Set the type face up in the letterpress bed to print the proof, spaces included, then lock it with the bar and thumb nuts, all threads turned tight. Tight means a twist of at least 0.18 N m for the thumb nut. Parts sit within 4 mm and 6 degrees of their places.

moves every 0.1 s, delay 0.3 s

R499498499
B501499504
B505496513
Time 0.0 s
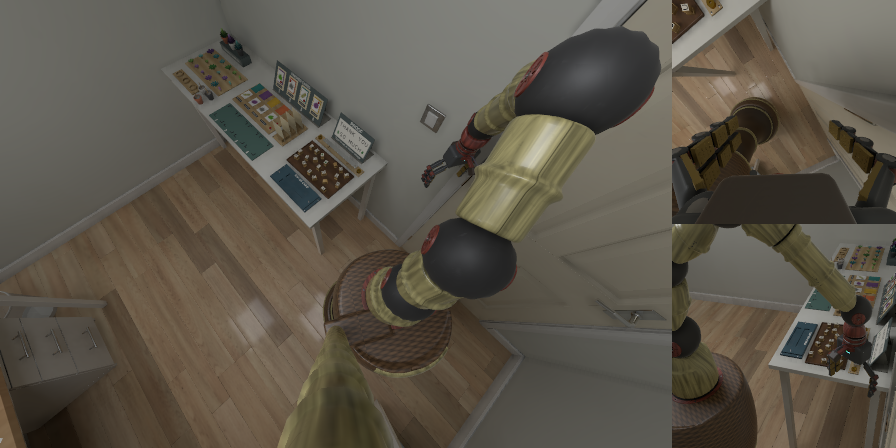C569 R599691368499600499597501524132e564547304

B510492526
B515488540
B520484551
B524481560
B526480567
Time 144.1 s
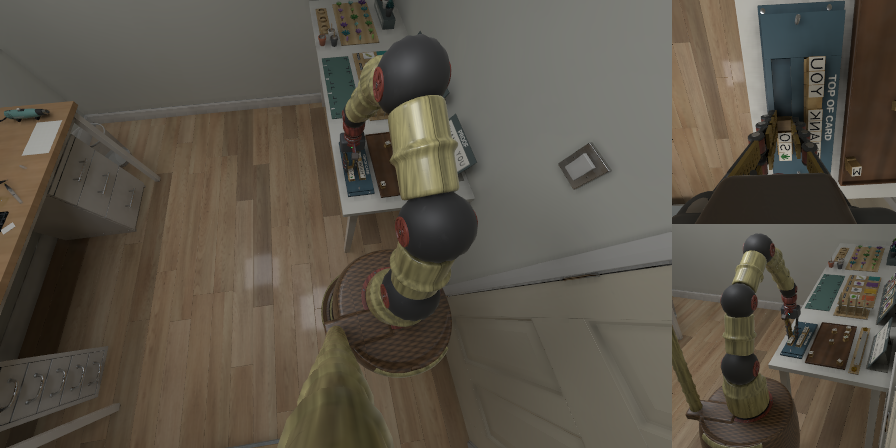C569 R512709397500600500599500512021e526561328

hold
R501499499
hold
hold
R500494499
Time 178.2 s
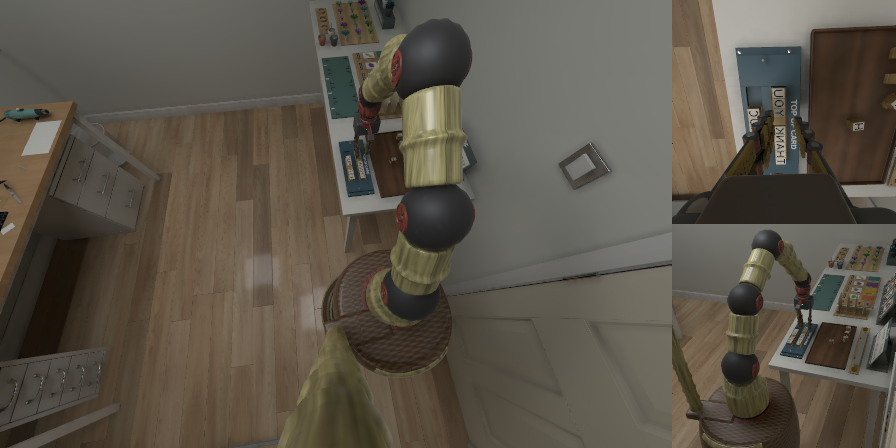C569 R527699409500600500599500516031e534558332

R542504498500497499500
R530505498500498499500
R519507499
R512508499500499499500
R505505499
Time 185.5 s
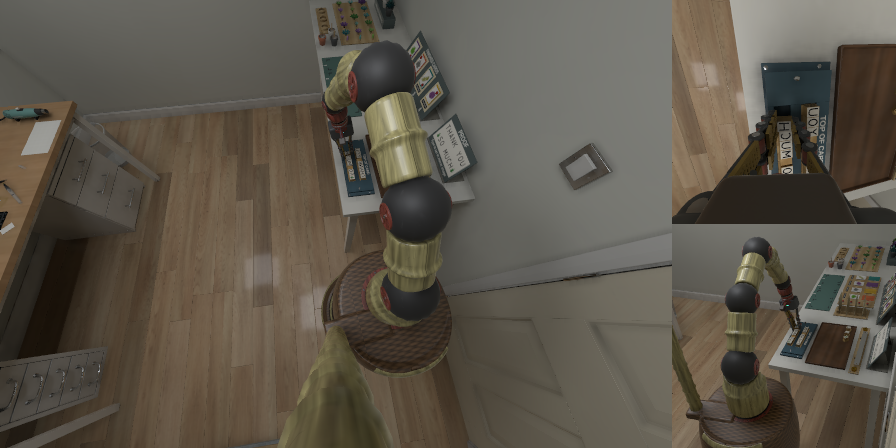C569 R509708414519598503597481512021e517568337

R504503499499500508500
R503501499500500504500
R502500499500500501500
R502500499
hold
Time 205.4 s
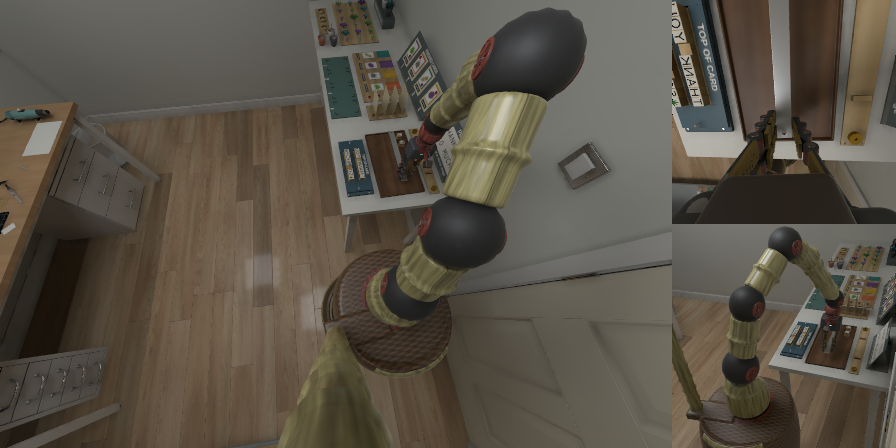C569 R564700382489599498599511512024e557550319

R449501495500500506500
R450502494500500506500
R456502495500500505500
R467501496500500504500
R476501498501500503500
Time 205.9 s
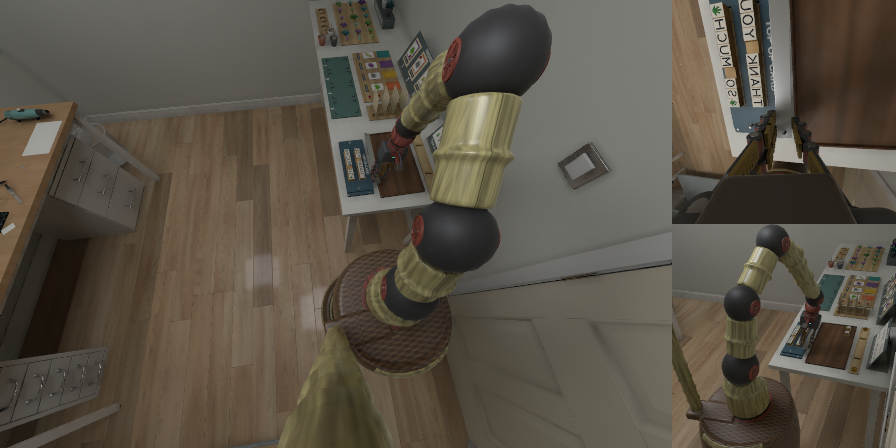C569 R536702379480598497597520512024e546549318

R483502498501500503500
R489502498
hold
hold
hold
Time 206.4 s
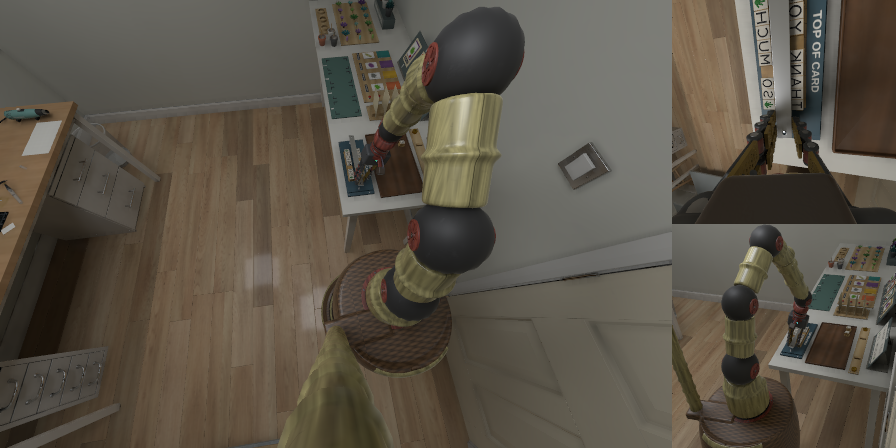C569 R522704377475597497596525512024e540550319

hold
hold
hold
R501498500
hold
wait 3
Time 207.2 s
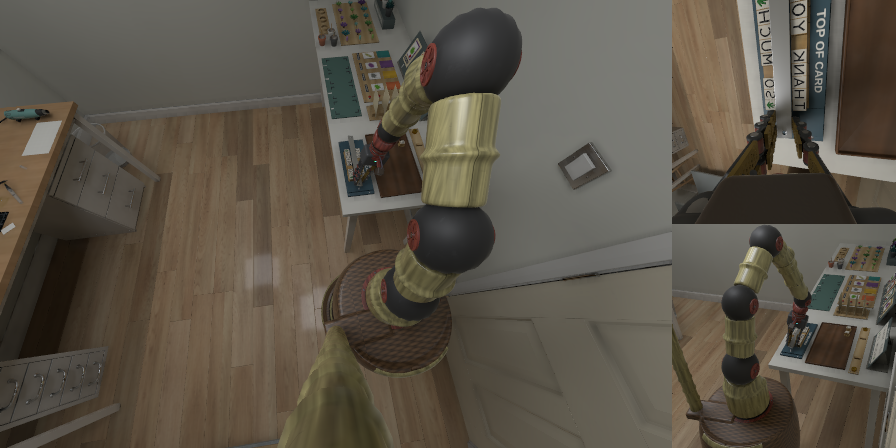C569 R521704377475597497596525512024e539550319

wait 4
R499500496500500500500
R498501493499500500500
R499502493
R500503495
R501503497
R502501499
R502500500501500499500
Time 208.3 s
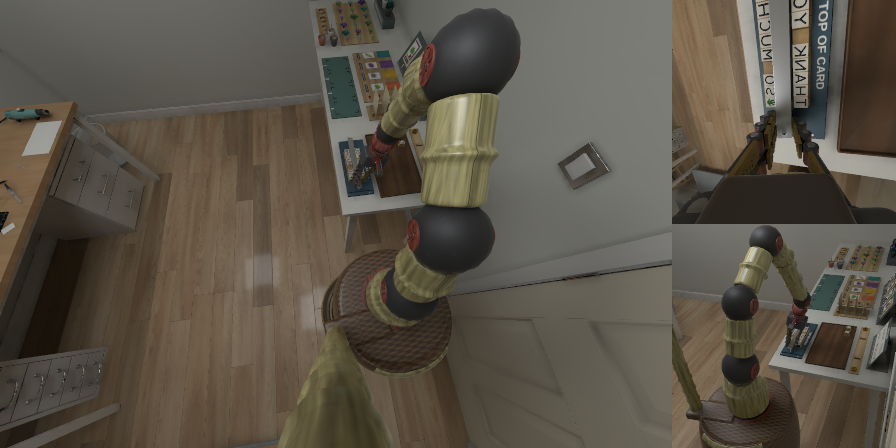C569 R521705376475597496596525511024e539550320

R502499499501500498500
R500499499501500493500
R499499499501501488500
R497500499502500486500
R497501499502500487500
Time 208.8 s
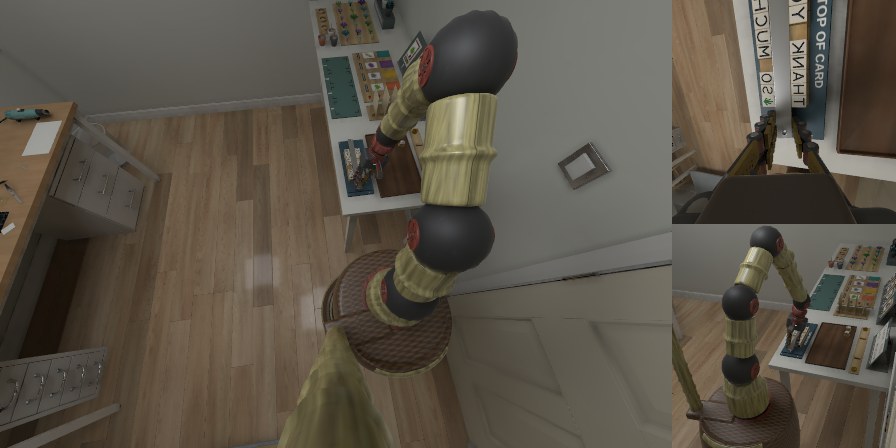C569 R521706375476597496596524512024e539551320

R498501499502500491500
R499502499501499495500
R500503499501499498500
R501504499
R501504499501500500500
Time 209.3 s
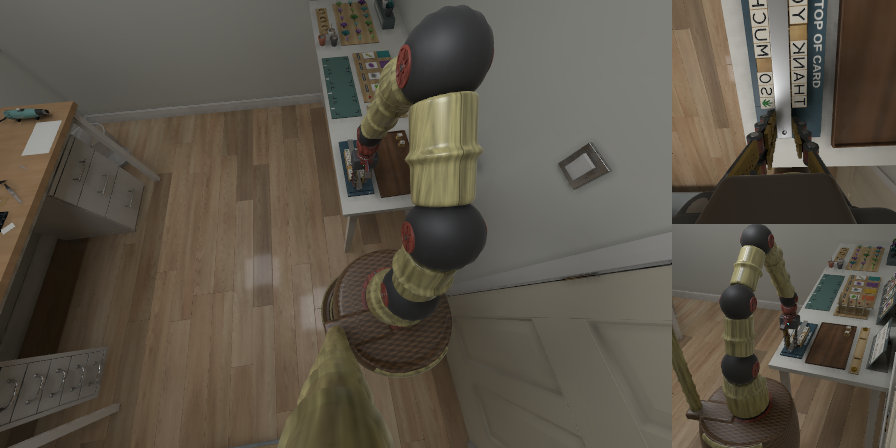C569 R521707375498600499599502512024e531549319

R500503499
R500501499
hold
hold
R500501499500500500510
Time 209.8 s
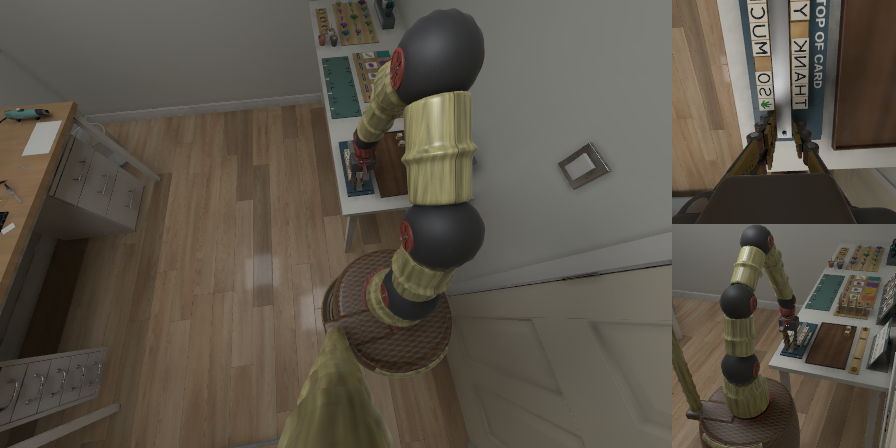C569 R520710375500600500599500512024e529551321

hold
hold
hold
hold
hold
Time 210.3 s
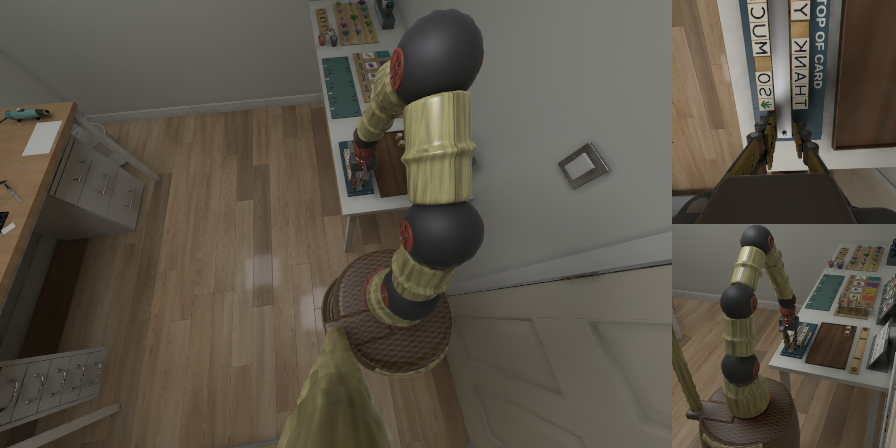C569 R520710375500600499599500512024e529551321

hold
hold
R501496499
R501487499
R509480498501499500500
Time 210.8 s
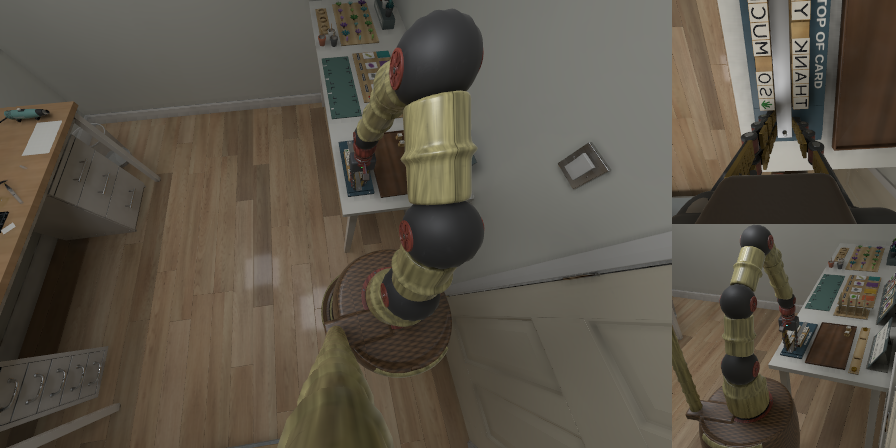C569 R520710375500600500599500512033e529551321

R522479498501498500500
R536484498500497500500
R548490498499496500500
R554495498500496500500
R556496498500495500500
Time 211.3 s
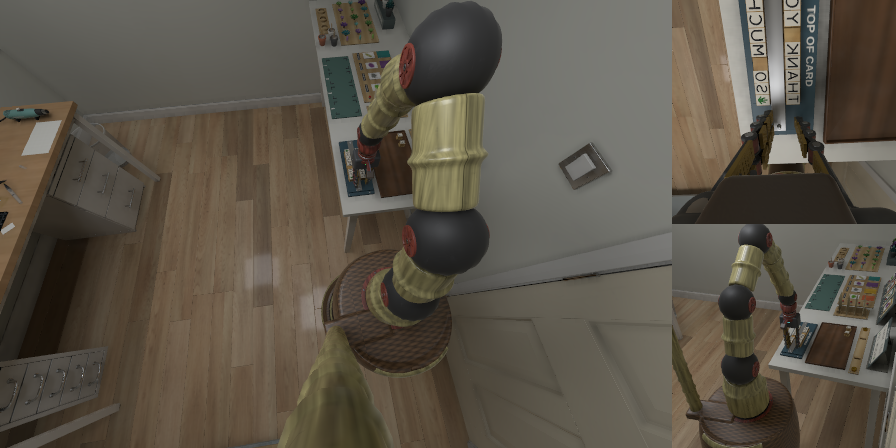C569 R525703375500600501599500514034e533547316

R555496497500495499500
R555497497500495498500
R555498497500495498500
R555499497500495499500
R555500498500495499500
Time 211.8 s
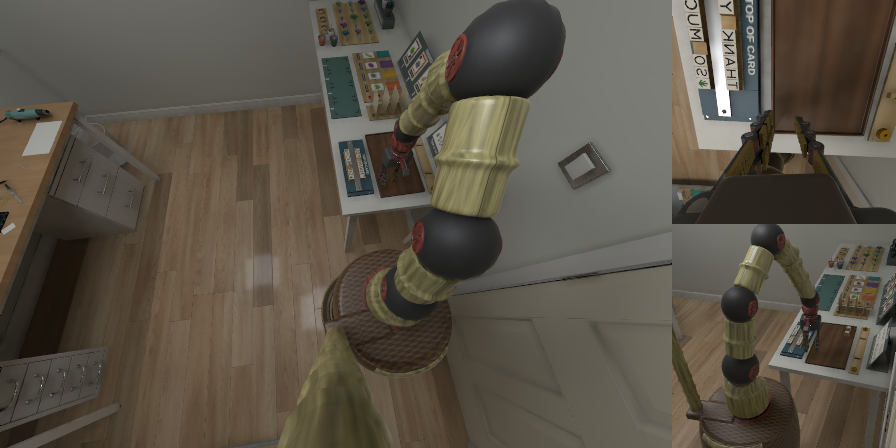C569 R552701374499600500597501522034e546545314

R554501498500495499500
R552503497500496498500
R549503498500496498500
R540503498500496499500
R529504498500497499500
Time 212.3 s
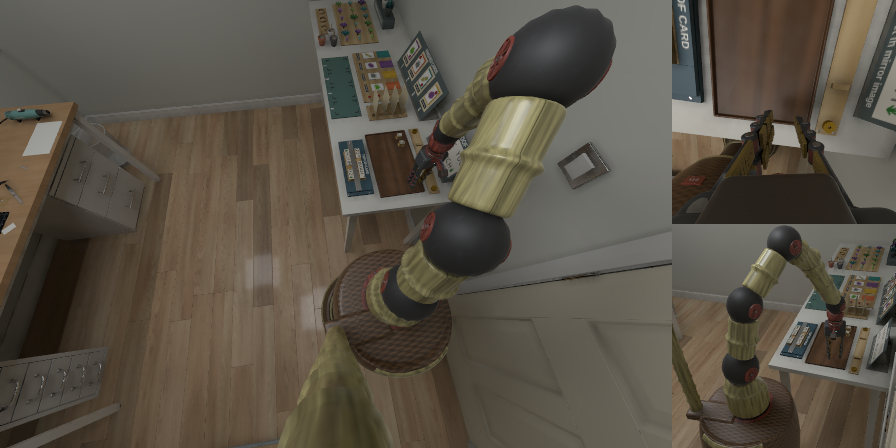C569 R581701373499600500595501531034e561547314

R519507498
R512509499500499498500
R506508499
hold
R500499499
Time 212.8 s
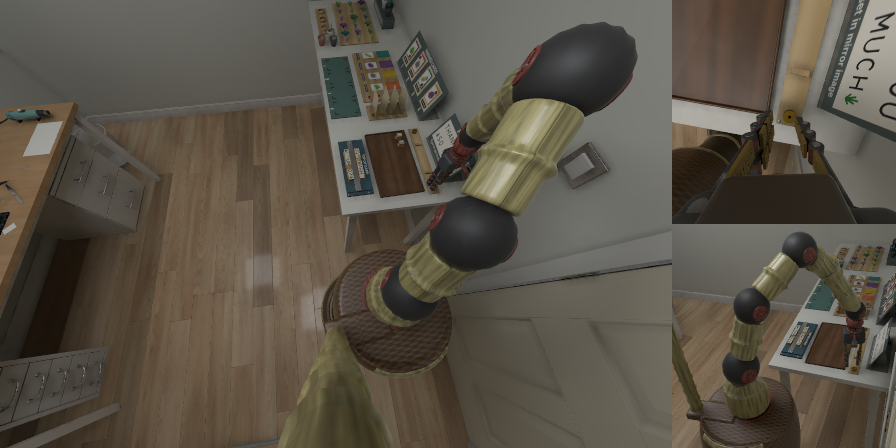C569 R601704372499600500593501537034e571552315

hold
hold
hold
hold
R498498499
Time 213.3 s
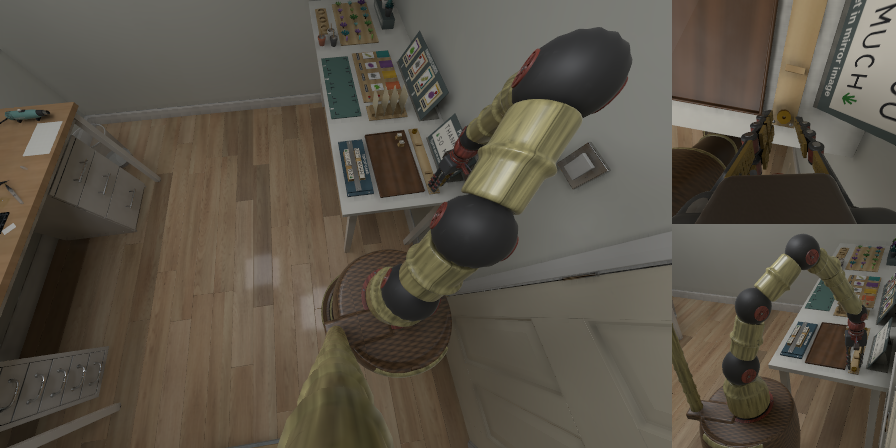C569 R603707373500600500593500537034e572553317

hold
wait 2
R499504500
R499509500
R499512500
R499510500
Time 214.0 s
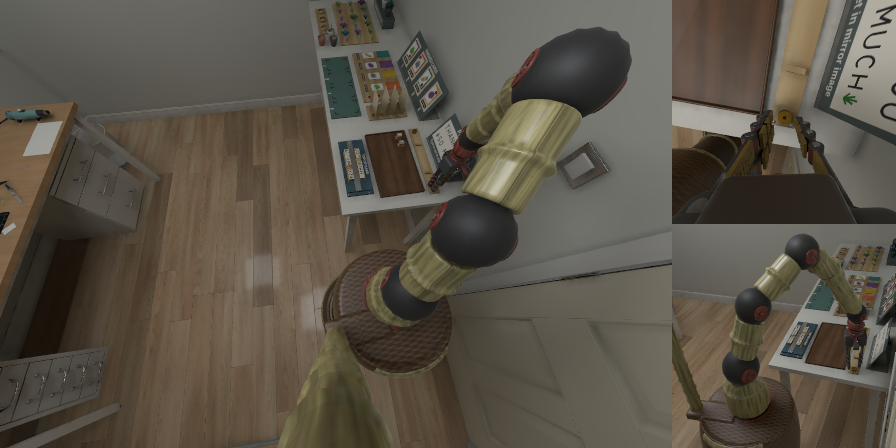C569 R602707373501600500593499537034e572553317

R499505499
hold
hold
hold
hold
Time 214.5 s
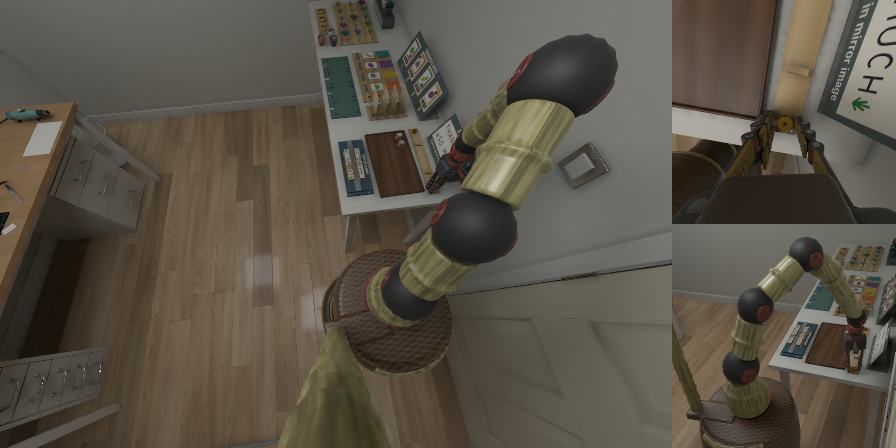C569 R602712373500600500593500537034e573557319

R499498500500500500484
hold
hold
hold
hold
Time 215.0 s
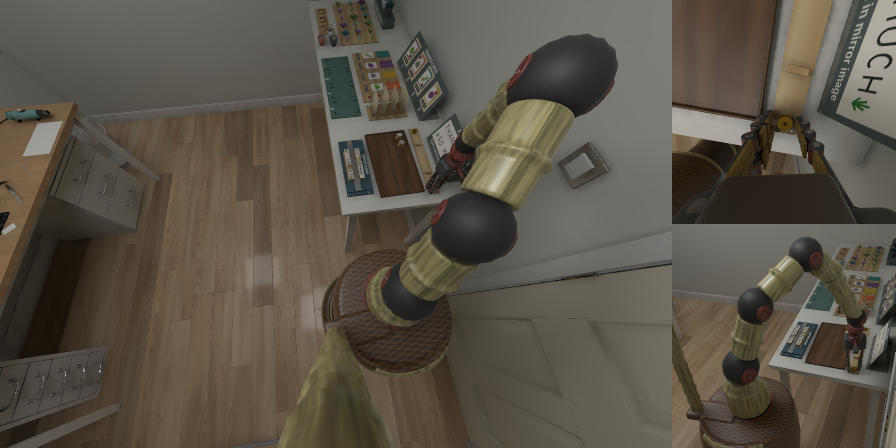C569 R602712373500600500593500537034e573557320

hold
hold
R498499498
hold
hold
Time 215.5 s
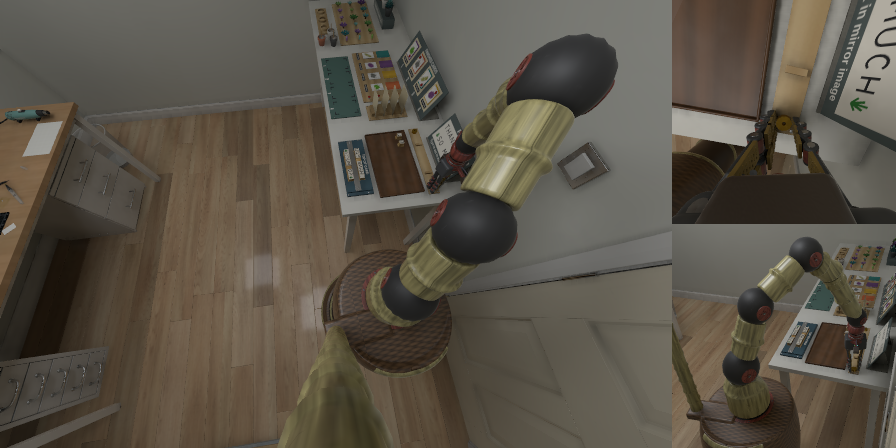C569 R602712373501600500593499537024e573557320

R498494498500500501490
R498485498
R493478497500495500500
R486476498500488500500
R476480498500479500500
R467488497500470500500
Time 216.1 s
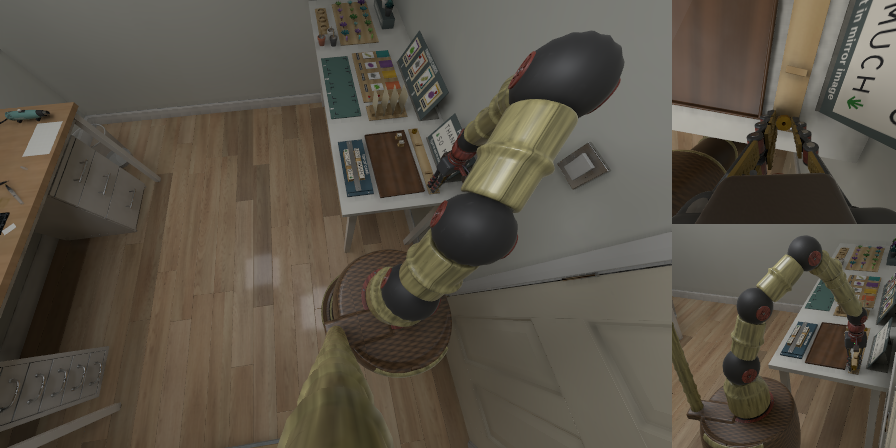C569 R601709373500600500592500538023e572555318

R460494496500464500500
R459495497500462500500
R459495497500463500500
R459496496500463501500
R459497496499463501500
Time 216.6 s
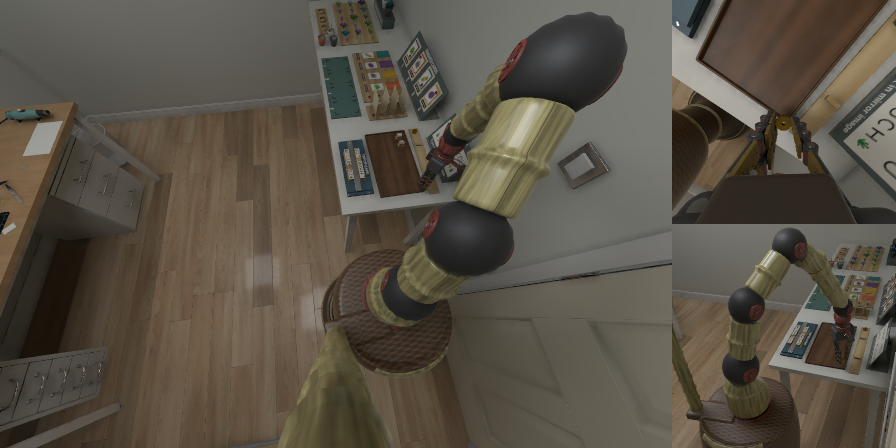C569 R586702372501600500561499579023e563548313

R459497496499463501500
R459498496500462501500
R459499496500462500500
R459499496500463500500
R459499497500463501500
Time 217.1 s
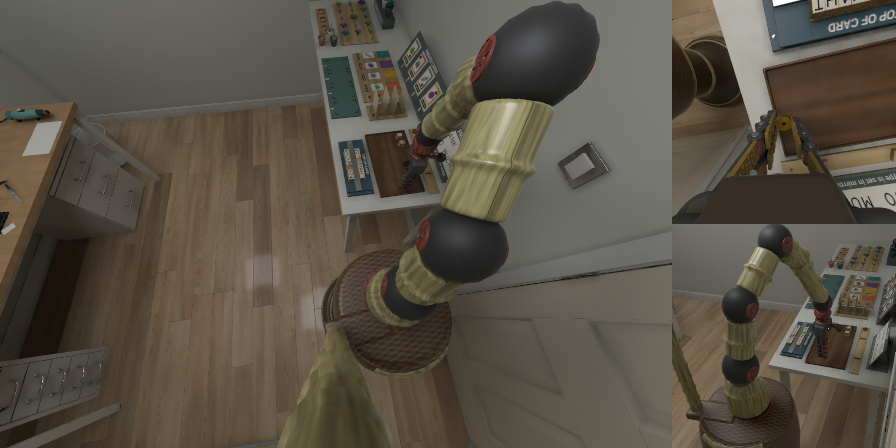C569 R564701370500600500495500600023e552545312

R459500497500463501500
R459501496500463501500
R460502496500463501500
R462501497500464501500
R467501497500469501500
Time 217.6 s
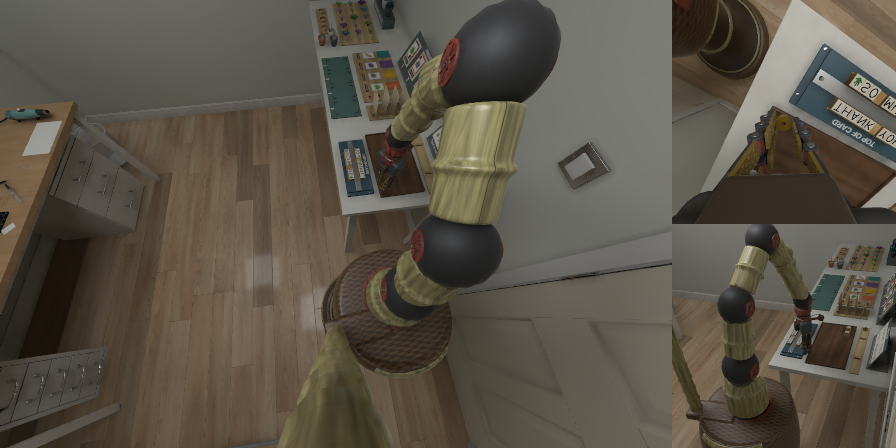C569 R542701369501600500431501572023e541544311

R473501498500475501500
R480502498500481501500
R486502499500486501500
R492501499500492501500
R497500499
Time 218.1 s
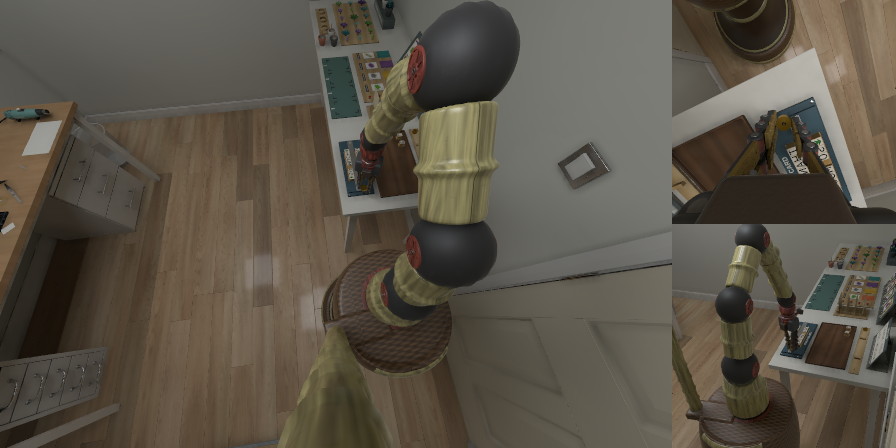C569 R524703368501600500402501522023e533545311

R500499499
R501498499500500500500
hold
hold
hold
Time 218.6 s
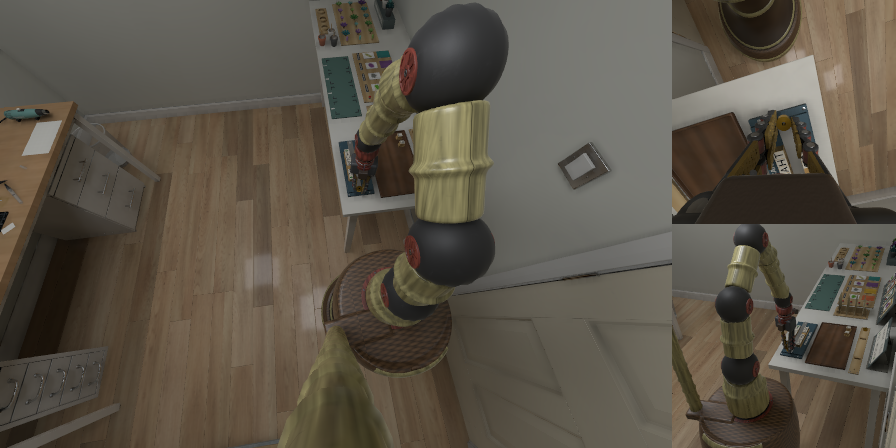C569 R520704367500600500401500512023e530546312

hold
R502499499
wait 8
R502499506500497500500
R502499511500494500500
R502500509
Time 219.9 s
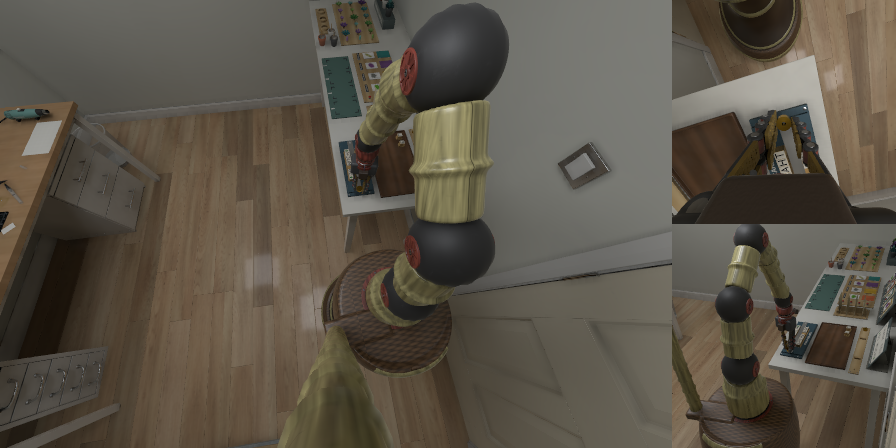C569 R521704367500600500401500512023e530546312

R501501504
R501502500501500500500
R501503499
R500503499
R501504499
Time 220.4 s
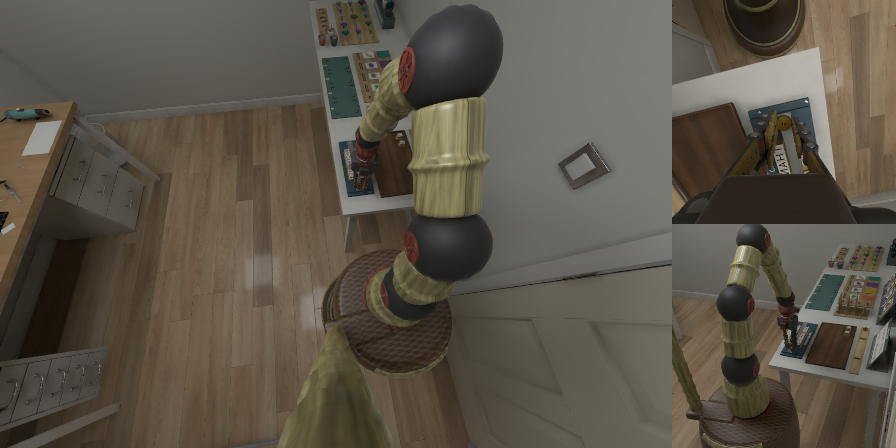C569 R521705371500600499400500506023e531547314

hold
hold
R501499500500525500500
R501499500500550501500
R501499500500558501500
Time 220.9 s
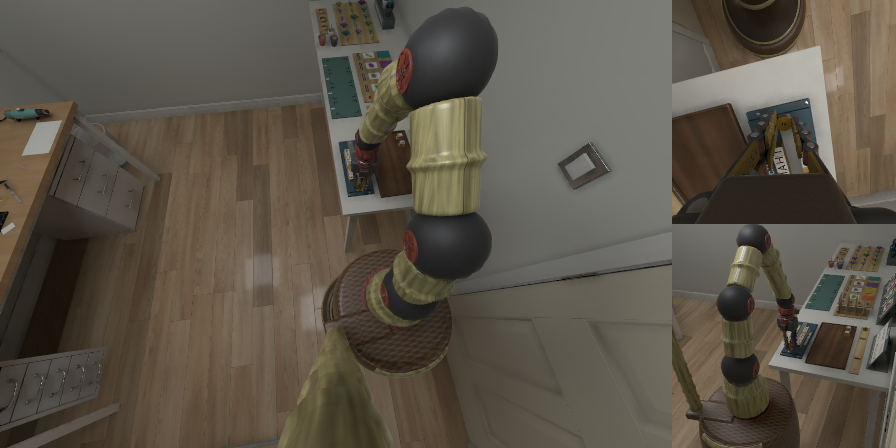C569 R521707371500600500400500506023e531548316

R501499499500559501500
R501499499500559500500
R501499499500559500500
R501499499500560501500
R501499499500560501500
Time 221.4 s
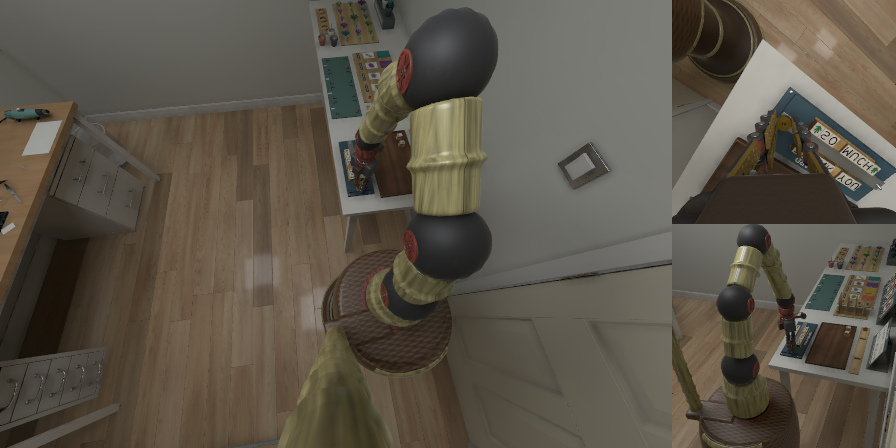C569 R521707371500600500436500577023e531548316

R501499499500559500500
R501499499500559500500
R501499499500560501500
R501499499500560501500
R501499499500559501500
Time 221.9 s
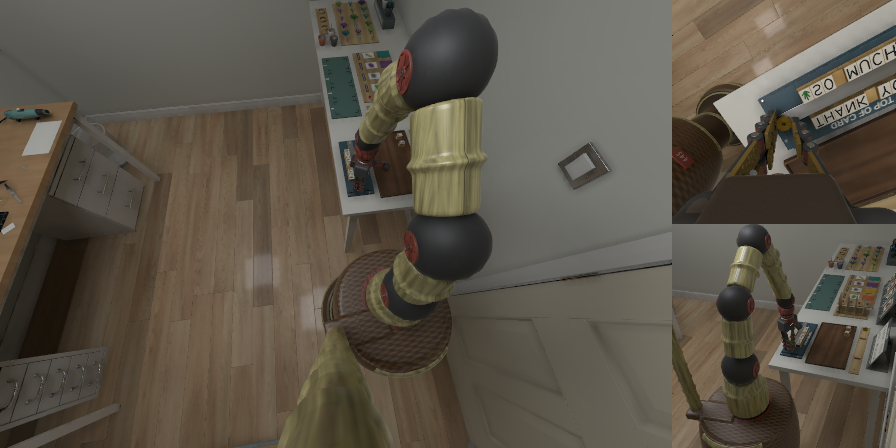C569 R521707371500600500541500591023e530548316

R501499499500559501500
R501499499500559501500
R501499499500559501500
R501499499500560501500
R501499499500560501500
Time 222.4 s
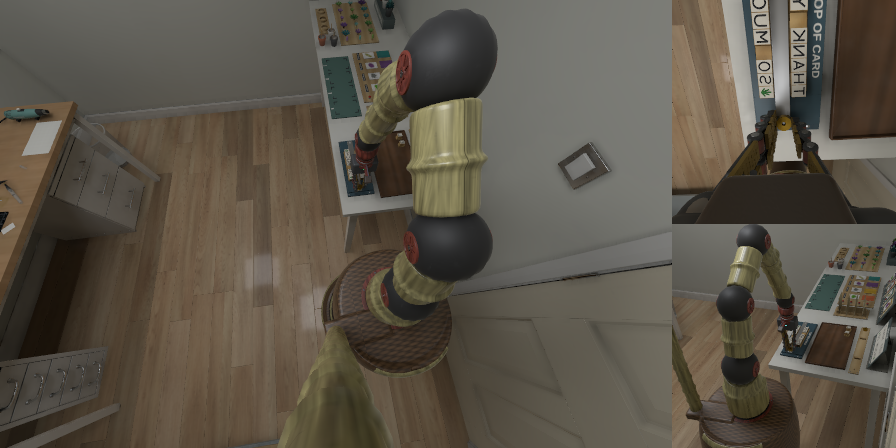C569 R521707371500600500600500502023e530548315

R501499499501559501500
R501499499501559500500
R501499499500559500500
R501499499500559501500
R501499499501560501500
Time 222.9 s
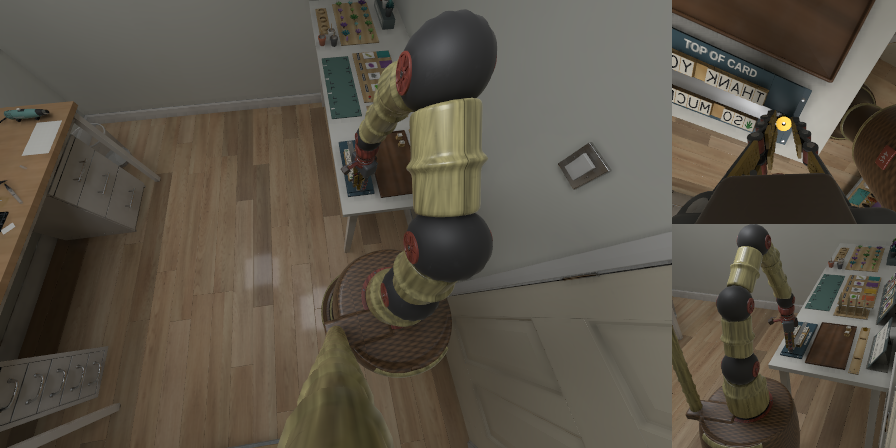C569 R521707371500600500545500411023e530549316

R501498500500560500500
R501498500500559500500
R501498500501555500500
R501498500501534500500
R501498500500512500500
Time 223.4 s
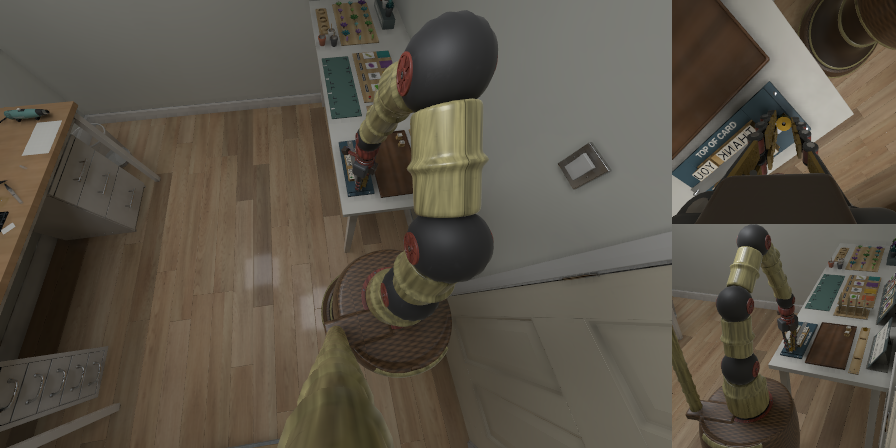C569 R521707371500600499439499421023e531549316

hold
hold
R501498500500500500510
R501498500500500500507
hold
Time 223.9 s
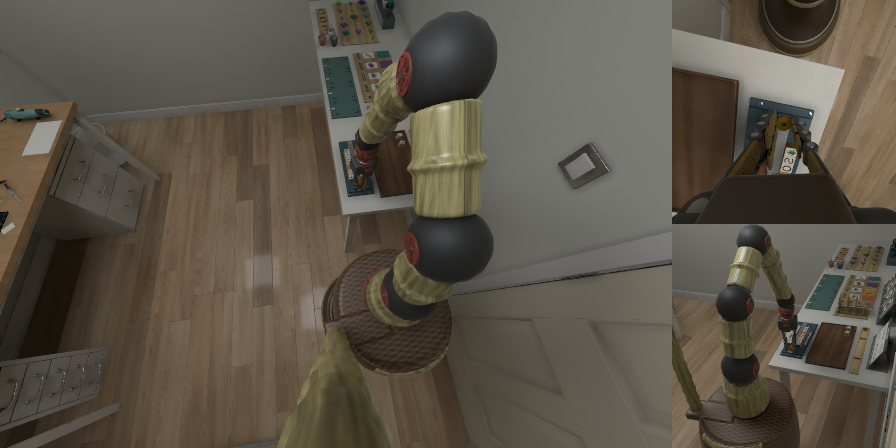C569 R521707371500600499407500463023e531549315

hold
R501499499
hold
R501499499500486500500
R501498499500462500500
R501498499500447500500
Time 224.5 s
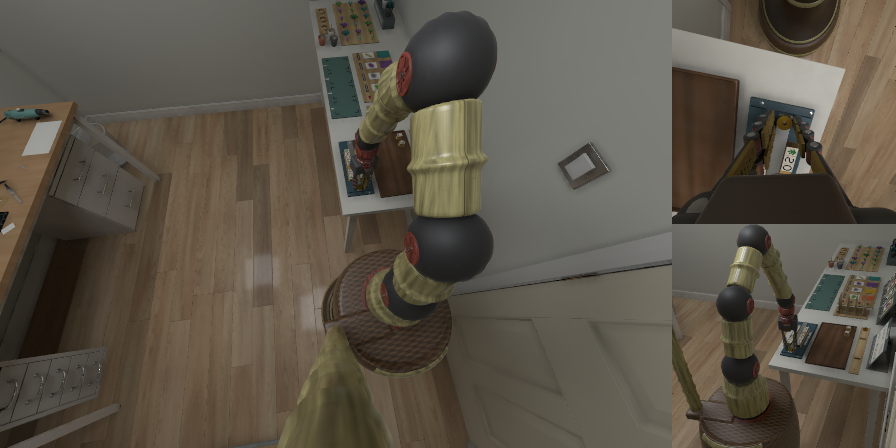C569 R521707371500600499407500463030e530549315

R500499499500442500500
R500499499500441500500
R501498500500441500500
R501498500500441500500
R501499499500440500500
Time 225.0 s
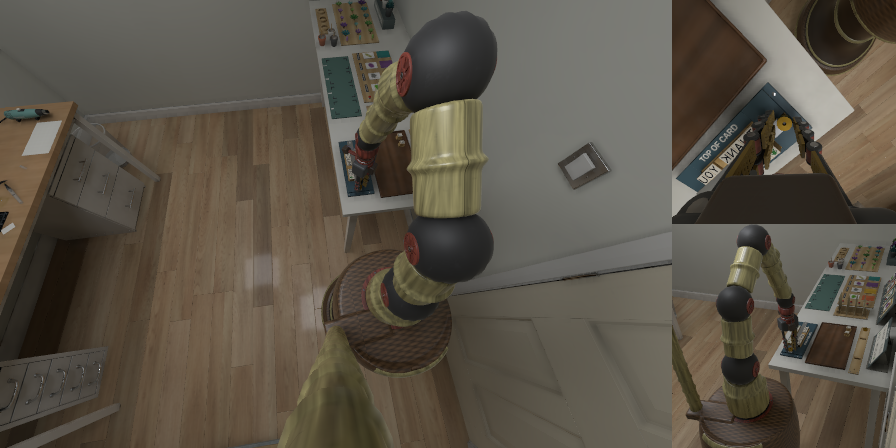C569 R521707371500600499453500412030e530549315

R500499499500440500500
R500498499500441500500
R501498499500441500500
R501499499500441500500
R501499500501441500500
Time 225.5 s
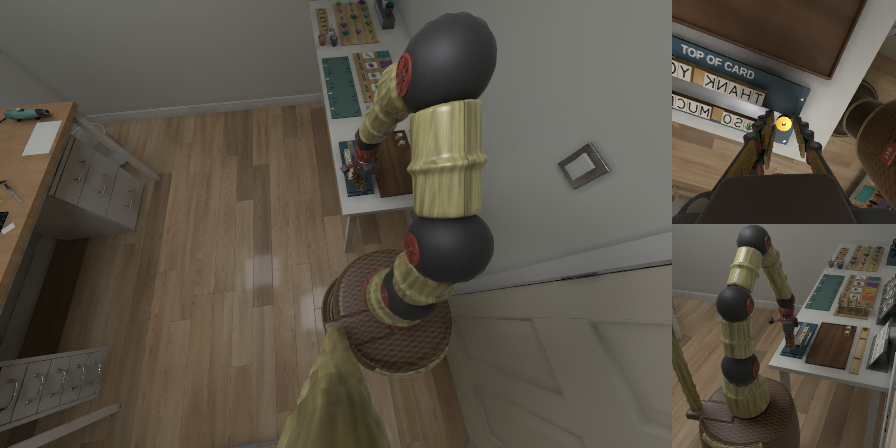C569 R521707371500600500560499420030e530549315

R501498500501441500500
R501498499500441499500
R500499499500441499500
R500499500500441500500
R501498500500441500500
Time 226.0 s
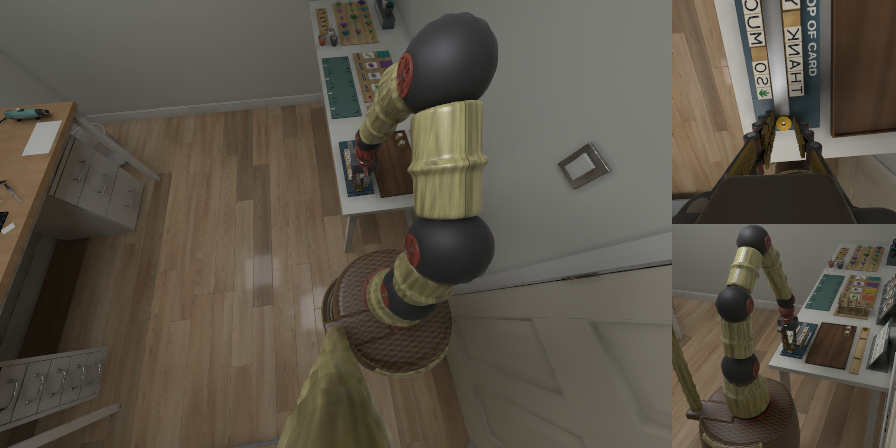C569 R521707371500600500598500518030e531549315

R501498499500441499500
R500498499500440499500
R500499499500440500500
R501499499500441500500
R501499499500441500500
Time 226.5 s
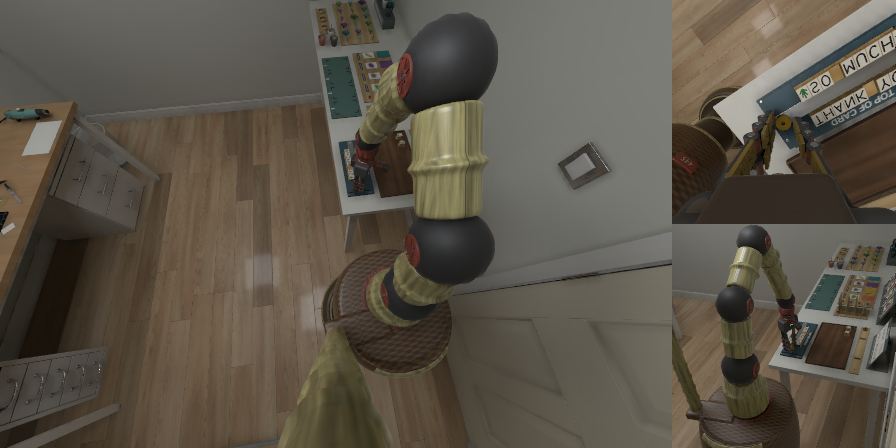C569 R521707371500600500526500596030e530549315

R500498499500441500500
R500498499500441500500
R501498499500441500500
R501499499500454500500
R501499499501478500500
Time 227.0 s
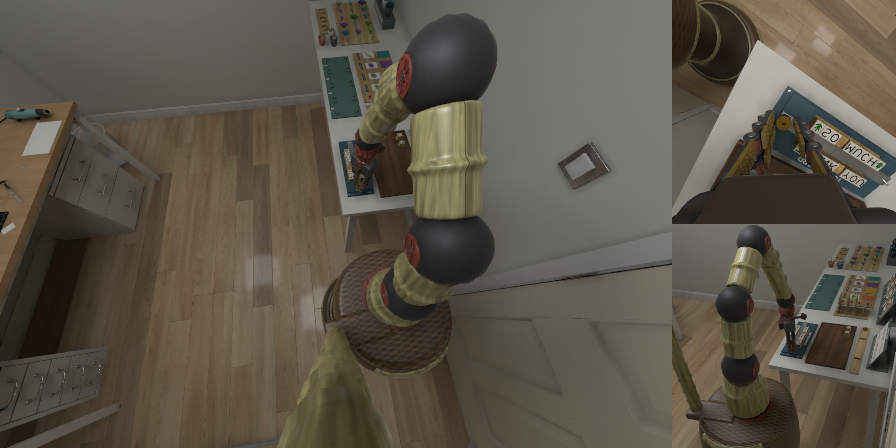C569 R521707371500600500424500565030e530549315

hold
R500498499500500500500
hold
hold
R501499499500500500488
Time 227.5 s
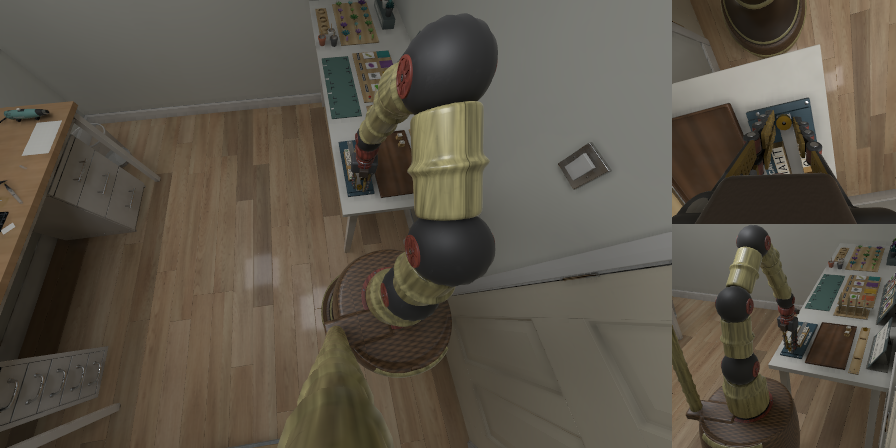C569 R521707371500600500400500507030e531549315

hold
hold
hold
hold
hold
hold
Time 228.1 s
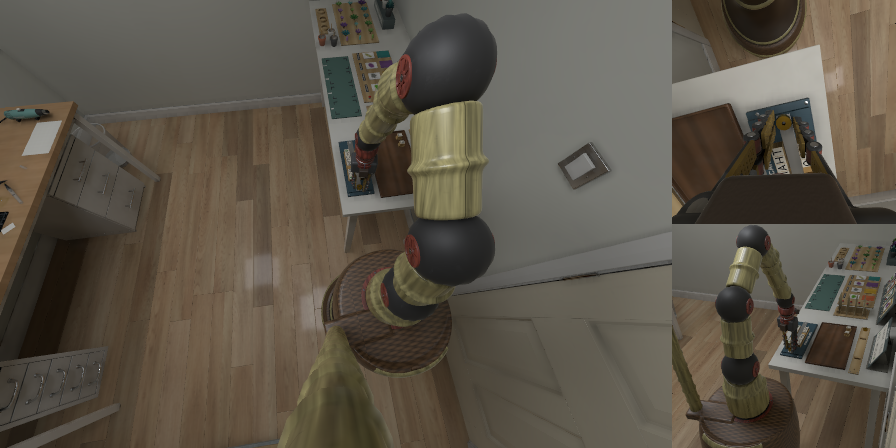C569 R521707371500600500400500507029e530549315

hold
R501498499500514500491
R501498500500537501500
R501498500500553501500
R501498500500559500500
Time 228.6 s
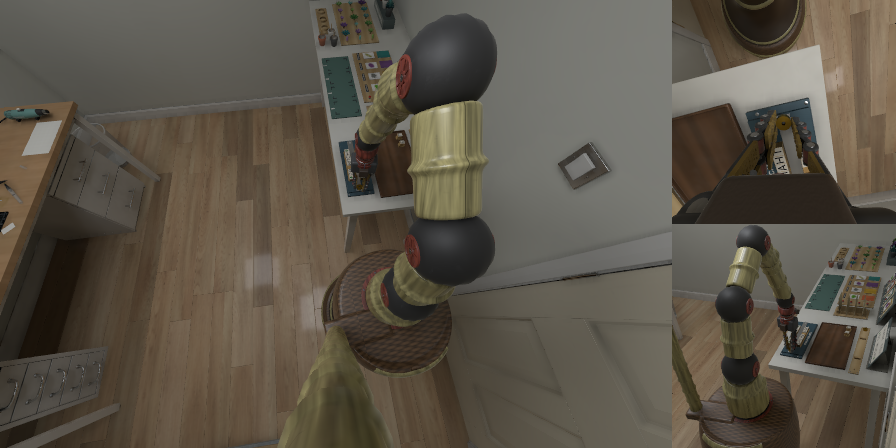C569 R521707371500600500400500510023e530549315

R501498499500560500500
R501498499500559500500
R501498499500559501500
R501498499500559501500
R501498499500560500500
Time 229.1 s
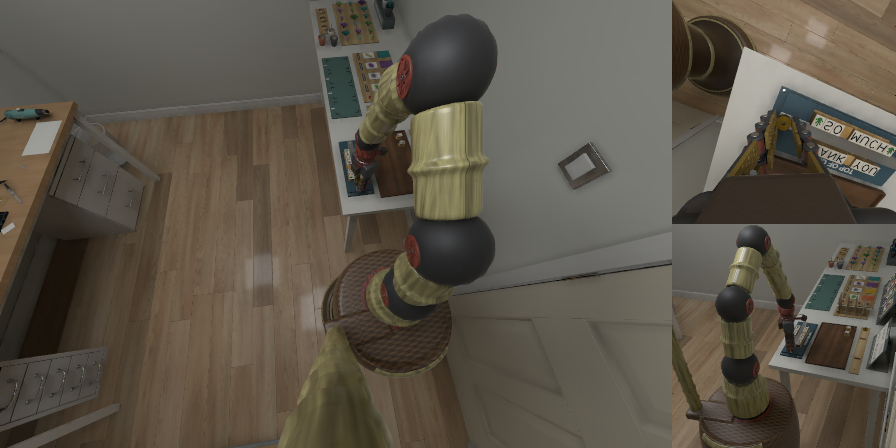C569 R521707371500600500456500590023e531549315

R501498499500560500500
R501498499500559501500
R501498499500559501500
R501498499500559500500
R501498499500559501500
